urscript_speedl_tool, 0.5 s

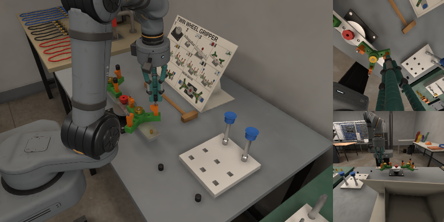R -39 498 700, 1 100 1, 83 -1 56, 16. Base. Camera 1523, 0 63 78, 100 0 0

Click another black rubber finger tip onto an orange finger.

speedl(in_tool([-0.001, 0.000, 0.004, 0.00, 0.00, 0.00]), a=5)
rq_move(240)
set_base([0.000, 0.000, 0.000])
